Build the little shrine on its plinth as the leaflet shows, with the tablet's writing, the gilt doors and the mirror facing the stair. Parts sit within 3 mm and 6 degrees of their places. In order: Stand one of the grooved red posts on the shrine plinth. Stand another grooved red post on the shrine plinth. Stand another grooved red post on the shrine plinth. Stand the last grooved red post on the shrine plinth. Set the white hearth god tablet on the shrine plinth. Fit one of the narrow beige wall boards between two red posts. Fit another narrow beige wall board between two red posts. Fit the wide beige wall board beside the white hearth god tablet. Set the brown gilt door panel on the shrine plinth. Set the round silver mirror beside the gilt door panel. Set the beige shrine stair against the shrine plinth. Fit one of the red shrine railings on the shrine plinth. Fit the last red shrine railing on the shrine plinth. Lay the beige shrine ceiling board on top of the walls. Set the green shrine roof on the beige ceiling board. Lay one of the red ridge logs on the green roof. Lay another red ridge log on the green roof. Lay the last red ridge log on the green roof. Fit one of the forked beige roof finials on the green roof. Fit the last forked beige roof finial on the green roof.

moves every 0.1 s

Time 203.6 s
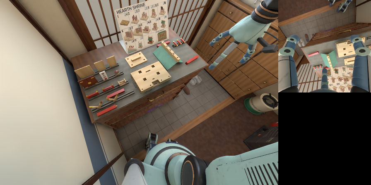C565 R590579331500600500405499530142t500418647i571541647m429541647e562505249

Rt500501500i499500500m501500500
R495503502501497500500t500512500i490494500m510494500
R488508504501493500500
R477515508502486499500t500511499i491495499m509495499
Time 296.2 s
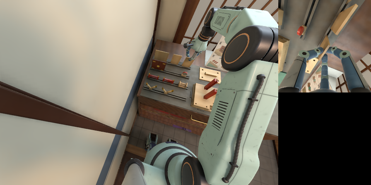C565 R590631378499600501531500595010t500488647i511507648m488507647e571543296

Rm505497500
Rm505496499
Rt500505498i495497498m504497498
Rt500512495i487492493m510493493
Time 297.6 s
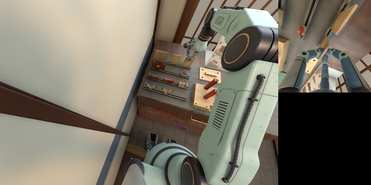C565 R590631378499600501531500595002t500489646i506505645m494505645e571543296

R500493500
R501485497500501500500m513486489
R505479486500510500500
R509477474500520500500
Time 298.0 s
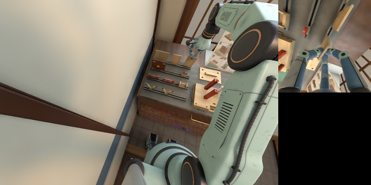C565 R591625374499600501540500591002t500488647i506505645m494505645e571539293

R512476466500525501500i484489489m516489488
R514474462499528501500
R514474461499529501500
R514475462499530501500
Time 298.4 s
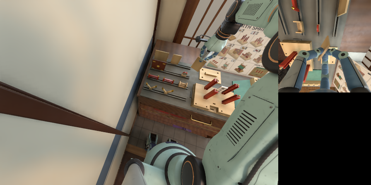C565 R596615360498600501571500571002t500489647i505505645m494505645e572524280

R514475461499530501500
R513474461499529501500
R513475462498529502500
R514475462498529502500
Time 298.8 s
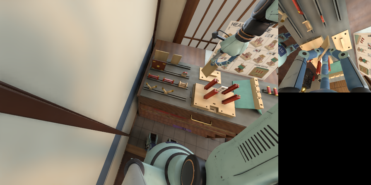C565 R603602341496600502596503527002t500489647i505505645m494505645e571514266

R514475462499529501500
R513476462499529501500
R513481462498529501500
R513487465498527501500
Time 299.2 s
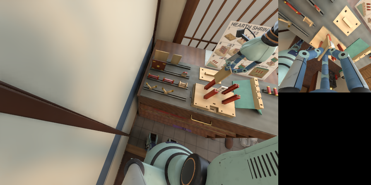C565 R609593324495600502598505483002t500489647i505505645m494505645e568507253

R509497476499519501500
R505504487499510500500
R502504495499504500500
hold
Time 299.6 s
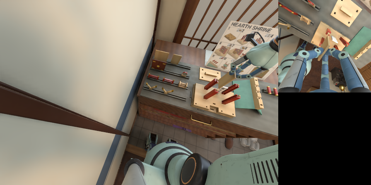C565 R611593319495600502595506469002t500489647i505505645m494505645e567505248

hold
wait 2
R499503500
R499505500
R499506500501499500500
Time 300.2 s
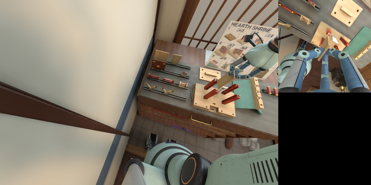C565 R611595319495600502595506469002t500489647i505505645m494505645e567506249

R499506500
R499505500
R500505500
R500505500
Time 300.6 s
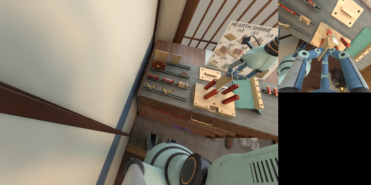C565 R611597319495600503595506470002t500489647i505505645m494505645e567506249

R500504500
R500503500i485489488
hold
hold
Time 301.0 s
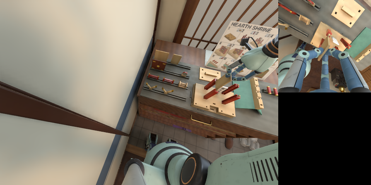C565 R611598319495600503595506470002t500489647i505505645m494505645e568506249

hold
R500507500
R500516500
R500524501
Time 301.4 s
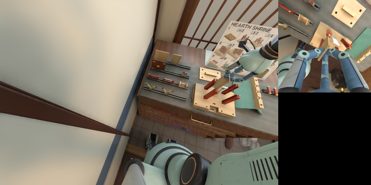C565 R611602319495600503595506470002t500489647i505505645m494505645e568506250

R500529501
R500531500
R500530500
R500528500
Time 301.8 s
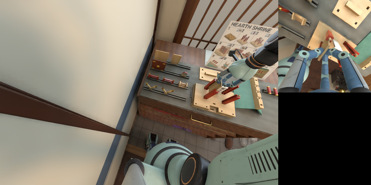C565 R611615319495600503595506470002t500489647i505505645m494505645e571509255

R500525500
R500517500
R499509500
R500503500
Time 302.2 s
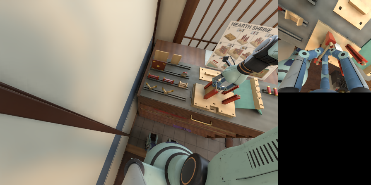C565 R611623319495600503595506470002t500489647i505505645m494505645e573511258

R500501500
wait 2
Rt500509496i492494495m509494495
Rt500501500i499500500m501500500
Rt500498500i502501500m498501500
Rt500496500i503502500m496502500
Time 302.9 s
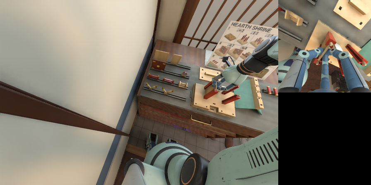C565 R611623319495600503595506470005t500487647i506507645m493506646e573511258

Rt500494499i506502500m494503500
Rt500494499i507502501m494502500
Rt500497500i507502502m494502501
Ri505501501
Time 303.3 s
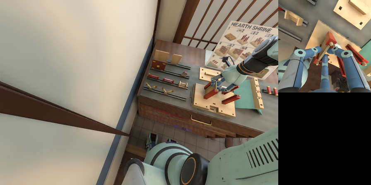C565 R611623319495600503595506470017t500481646i513509646m487509646e573511258

R500499500t500501500
hold
hold
hold
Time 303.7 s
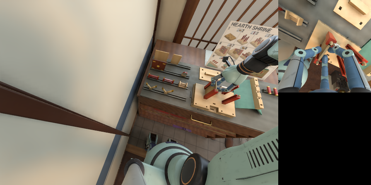C565 R611623319495600503595506470020t500482646i516509646m485509647e573511258

R500495500
R501488500
R499477502500498500500
R495465507500494500500
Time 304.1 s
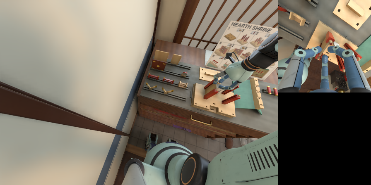C565 R611617320495600503596506471020t500482646i516509646m485509647e572509256

R489464517500488499500
R483475528500480499500
R478490536500475500500
R475501541500473500500
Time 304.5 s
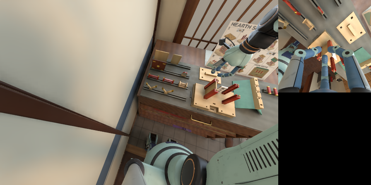C565 R602606333495600502600504504020t500482646i516509646m485509647e569510258

R474507541501472499500
R474509541501472499500
R474509541501472500500
R474509541501472500500
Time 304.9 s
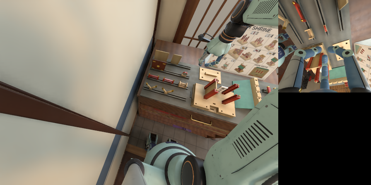C565 R591610351496600500589503545020t500482646i516509646m485509647e569516270

R474508542501471499500
R473508542501472499500
R473509542501472499500
R474509543501472499500
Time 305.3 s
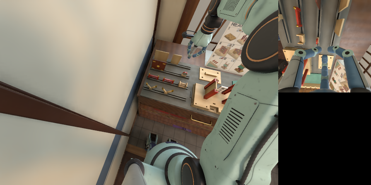C565 R579614369498600499562502579020t500482646i516509646m485509647e566527284

R475512541501473499500
R476518537501476499500
R481522528501481499500
R489521518501488500500
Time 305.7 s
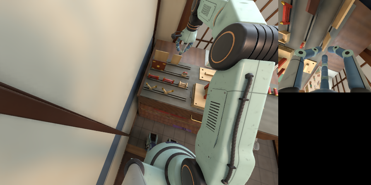C565 R570621382500600499535501594020t500482646i516509646m485509647e562541297

R496514508501495500500
R499506503
hold
hold
hold
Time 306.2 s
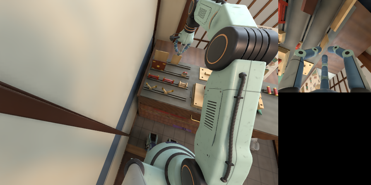C565 R569624385500600500531500595020t500482646i516509646m485509647e561544299

hold
R500508499t500496500i503502500m496502500
R500515499
R500516500t500497500m497501500
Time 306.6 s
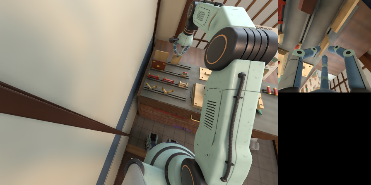C565 R569628385500600500531500595026t500478646i518510646m482511647e561545300

R500514500
hold
R500503500
hold
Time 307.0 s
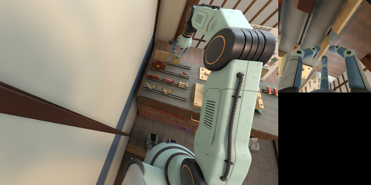C565 R569631385500600500531500595027t500478646i519511646m481511647e561546300

hold
Rt500505500i496498500m504498500
hold
Ri496498500m504498500
Rt500505500i496497500m505497500
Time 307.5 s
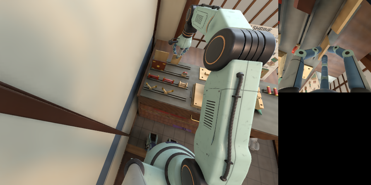C565 R569631385500600500531500595019t500483646i515509646m485509647e561546300

Ri496497500
Rt500505500i496497500m505497500
Rt500505500i496498500m505497500
Rt500499500i495497500m505497500
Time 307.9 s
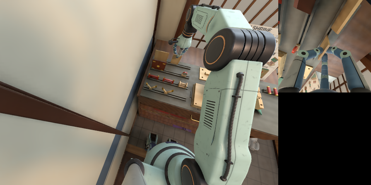C565 R569631385500600500531500595010t500487647i511507647m489507647e561546300

Rt500499500i500500499m505496500
Ri501500499m506496499
Rt500505498i495497498m505497497
Rt500512495i487492494m511493492
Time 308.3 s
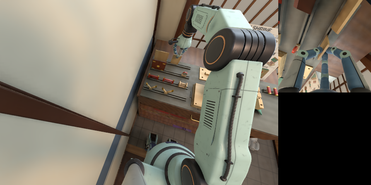C565 R569631385500600500531500595006t500486647i510506646m494505647e561546300

Rt500518491i481489488m516489487
Rt500518490i481488486m517488486
hold
Rt500517491i482489487
Rm516488487
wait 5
R500498500
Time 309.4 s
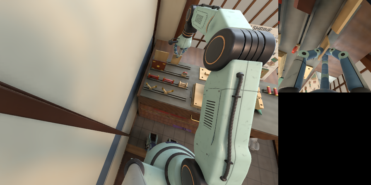C565 R569631385500600500531500595001t500488646i506505645m495505646e561546300

R500492500
R502485497501501500500m516487488
R511480487500508501500
R522477475499515501500
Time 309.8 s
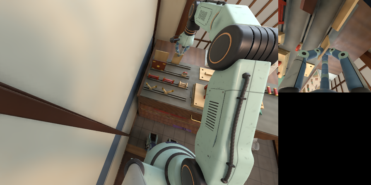C565 R571626382499600501536500593001t500488646i506505645m495504646e563542297

R530476467499519501500
R533475464499521500500
R533475464499522500500
R532475464499522501500
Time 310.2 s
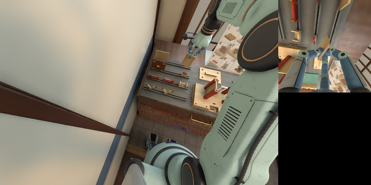C565 R585615367499600500563500578001t500488646i506505645m495504646e568528285

R532475464499521501500
R533475464498521501500
R533475463498522501500
R532476464499522500500m515486488
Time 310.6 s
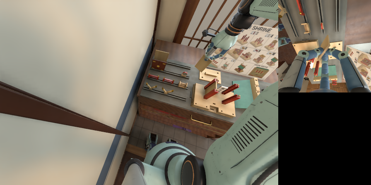C565 R599604351497600500584503554001t500488646i506505645m495504646e571518272

R532476465499522500500
R533476464498522500500
R534481463498522501500
R535487462499523501500
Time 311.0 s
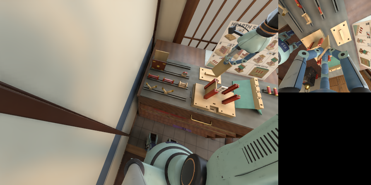C565 R612595338496600500596504527001t500488647i505505645m494504646e573512262

R536493461499524500500
R536496460499524500500
R536499461499524500500
R534500463499523500500
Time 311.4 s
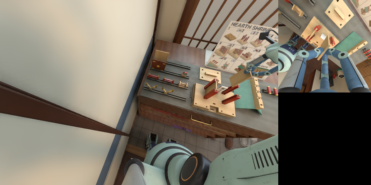C565 R630592318495600501599505486001t500488647i505505645m494504646e576510254

R525503472499516500500
R514506485499509500500
R505505495
R501502499
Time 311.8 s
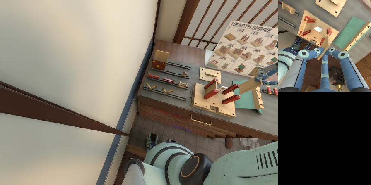C565 R637594310494600502595506469001t500488647i505505645m494504646e578509252

Rt501518490m515487488
hold
hold
R500503501500499500500
R501505501500498500500
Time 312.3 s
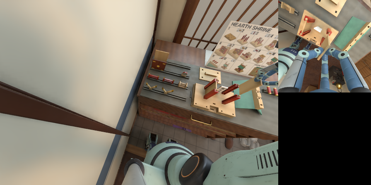C565 R637594310495600501595506470001t500488647i505505645m494504646e578510252

R501505501500497499500
R501505501500497499500
R500505500500498500500
R500506500t501518490m514486489
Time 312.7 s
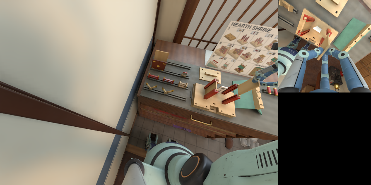C565 R637597311495600501596505474001t500488647i505505645m494504646e579510253

R500505500
R500504500
hold
R500501500
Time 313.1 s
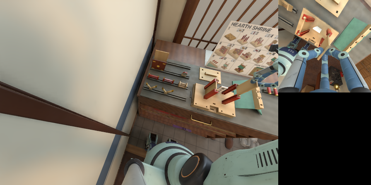C565 R637598311495600501596505474001t500488647i505505645m494504646e579510253

hold
hold
R500508500
R500516500
R500524500
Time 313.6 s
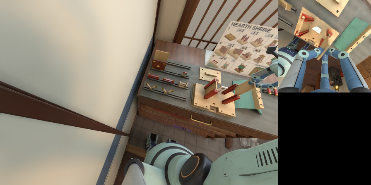C565 R637601311495600501596505474001t500488647i505505645m494504646e580511254

R500529500
R500532500
R500531500
R500528500
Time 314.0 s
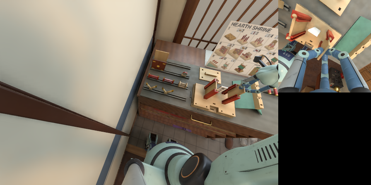C565 R637615311495600501596505474001t500488647i505505645m494504646e583513257

R500524500
R500517500
R500510500
hold
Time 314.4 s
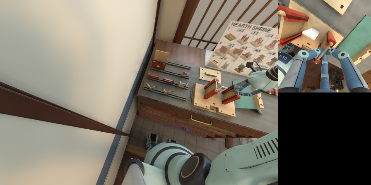C565 R637623311495600501596505474001t500488647i505505645m494504646e585515259

hold
Rt501514492i487491491m511490492
Rt500505498i496497498m504496498
Rt500499500i501501500m499500500
Rt500497500i503502500m497501500
Rt500495500i504502500m496502500
